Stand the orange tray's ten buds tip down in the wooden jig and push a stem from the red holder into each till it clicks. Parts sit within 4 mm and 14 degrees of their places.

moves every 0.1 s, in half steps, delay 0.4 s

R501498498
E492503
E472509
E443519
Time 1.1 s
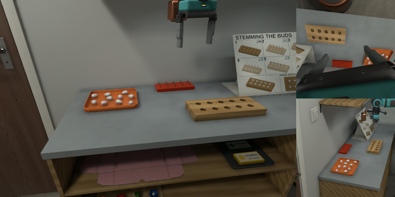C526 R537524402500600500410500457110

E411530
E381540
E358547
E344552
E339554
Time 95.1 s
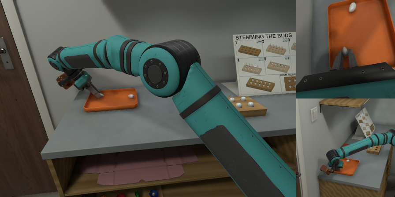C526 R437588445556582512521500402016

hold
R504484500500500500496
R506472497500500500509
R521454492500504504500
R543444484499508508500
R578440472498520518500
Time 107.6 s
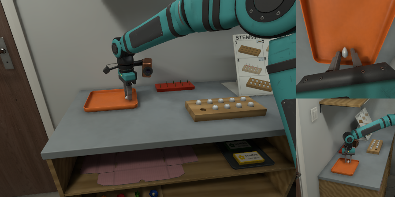C526 R472588438500600500458500591031

R503496499498502505500
R503494499496506514500
R504492497492512525500
R504492498485518536500
R504496496482522547500
R503498498481524555500
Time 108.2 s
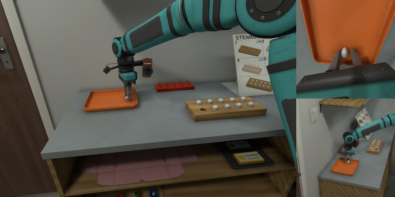C526 R472588438498600499459500591031

R503498497483522556500
R503498497486520551500
R504500497491516538500
R502498500496512527482
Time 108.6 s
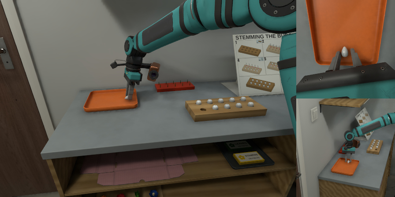C526 R472588437475596492469500595031

R502498500
hold
hold
hold
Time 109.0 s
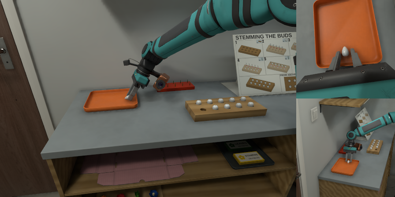C526 R473588437446583490482500598021

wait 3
R500498498
hold
hold
R500488498
R503474495
R515452490499496496500
R534438481503492490500
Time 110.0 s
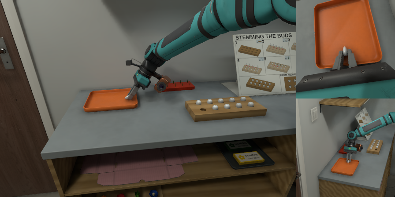C526 R473588437444582491483499598015

R564434467507482475500
R591438454511472460500
R610448445517464447500
R617458441521460441500
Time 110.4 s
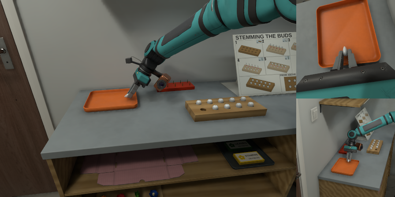C526 R473585437444583490482500598015

R618468438527458439500
R618476440530458440500
R617482441535456444500
R616484440537456446500
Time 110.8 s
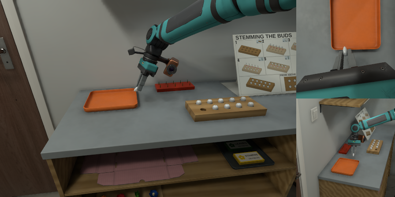C526 R487574429464593489467499594015

R616488440542456448500
R619492441547458452500
R620500440549458454500
R620506440550458460500
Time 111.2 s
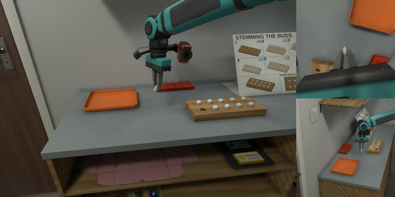C526 R508569419501600502443499582015

R611516441546462465500
R598524448540468472500
R569530464528478482500
R542530478
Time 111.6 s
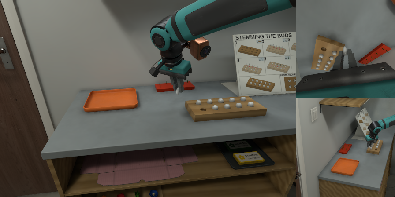C526 R532568407528589537421499561015

R518520490
hold
R502500498500500500500
hold
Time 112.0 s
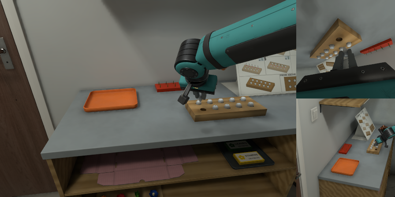C526 R547572399532573560411500547015

hold
R502500498
R500504498
R500514498
R500520498
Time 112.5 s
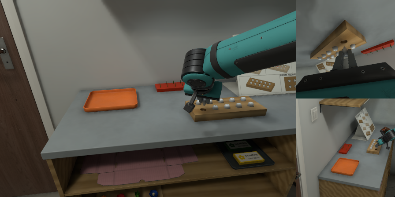C526 R550575398531572562411500545015

R500524498
R500524498
R500520498
R500512498500500500513
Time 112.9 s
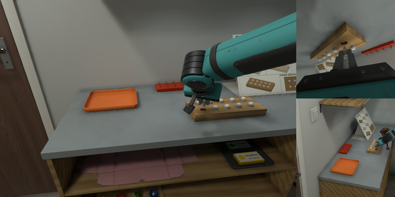C526 R549576398531572562411500545015

R502504498
hold
hold
hold
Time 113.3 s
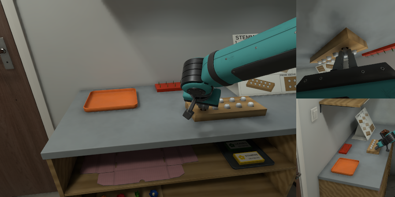C526 R549581398531572562411500545016

hold
R500486498
R500474502
R501456514500498502500
R503446532497496503486
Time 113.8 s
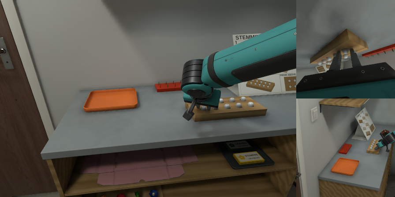C526 R549581398531572562411500545028

R503444565491490504500
R502450595487484505500
R503464619483480507500
R504476629481478509500
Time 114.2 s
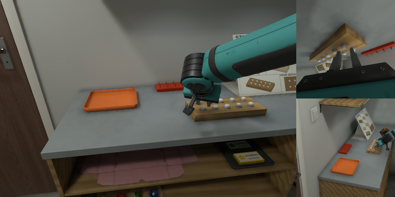C526 R549576399531572562410500545028

R505486630479476508500
R505494632478476507500
R503502630480476506500
R504508630480476505500
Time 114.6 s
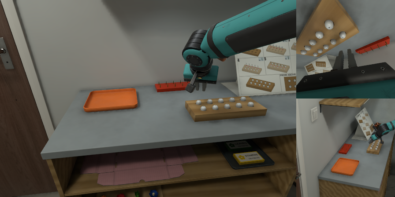C526 R549568417522579557406500535014

R505516629479476504500
R504522627479476504500
R503532614483480502500
R503536595487484502500
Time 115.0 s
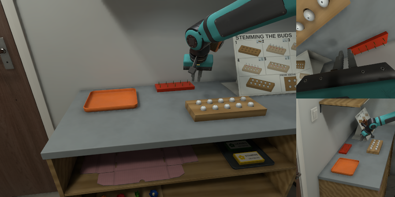C526 R550568441510587548402500521014

R501534563
R503528534497496501500
R500516509
hold
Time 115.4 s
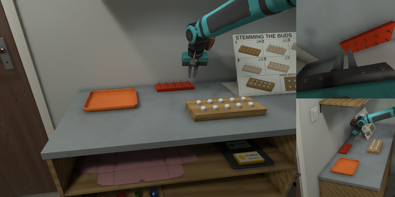C526 R551573464503593536400500507014

hold
hold
R500498500
hold
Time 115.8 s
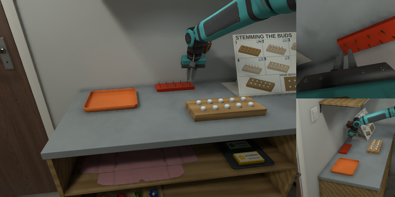C526 R551578470501594534400500504014

hold
R498498499
hold
hold
hold
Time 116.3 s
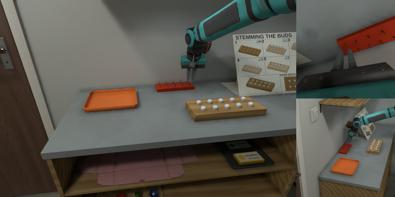C526 R551578470501594534400500504014

R501498498
R501502498
R500508496
R500516496
R500518496
R500518496
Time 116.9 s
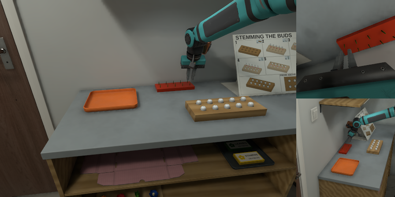C526 R551578470501594534400500504014

R499514497
R499508497
hold
hold
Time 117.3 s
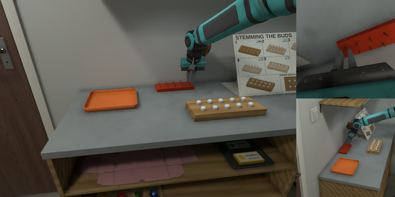C526 R551582470501594534400500504014

R501498498500500500486
hold
hold
hold
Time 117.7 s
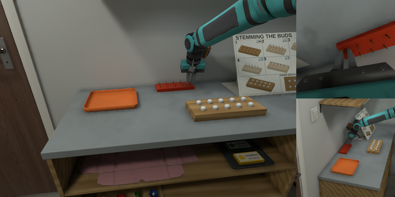C526 R551583470501594534400500504014

hold
hold
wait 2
R499498497
hold
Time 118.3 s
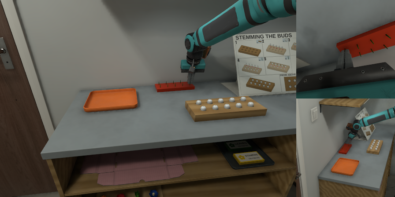C526 R551583470501594534400500504001

hold
R499492497
R499484497
R499474497
R503464495
R512448484
R525434468
R549428437
R569434414
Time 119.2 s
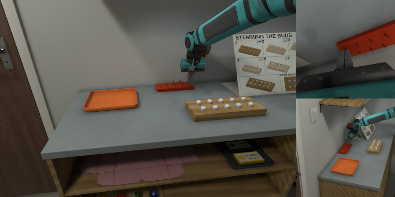C526 R551581470501594534400500504001

R587444396
R592458389
R594472386
R593482383
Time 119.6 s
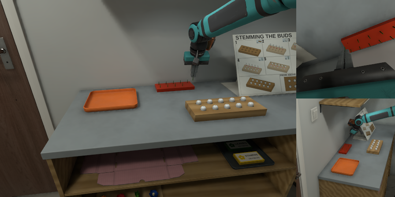C526 R555571465501594534400500504001

R593492383
R594502384
R587520392
R576534406
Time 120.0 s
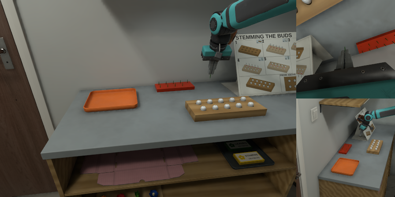C526 R573563443501594535400499504001

R552542436
R529538465
R512526486
hold
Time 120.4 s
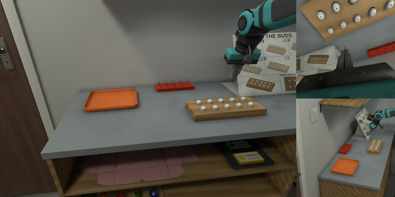C526 R588563425501594535400499504001

hold
hold
R501506498
R501514498
